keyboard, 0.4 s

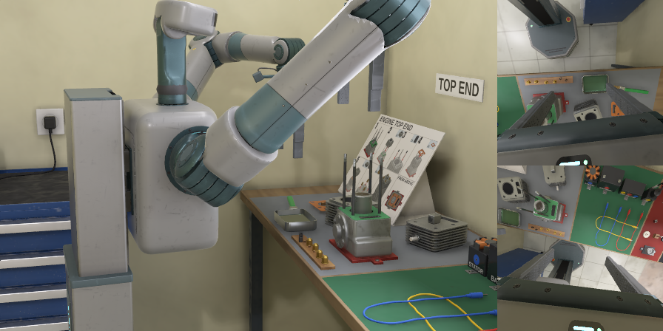R 228 160 1406, 0 100 0, 31 0 -95, 128. L 105 330 1785, -1 100 0, -31 0 95, 128. Base. Camera 1428, 0 21 98, 100 0 0

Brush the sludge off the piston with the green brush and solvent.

R> s1 B 53 14 -3.7
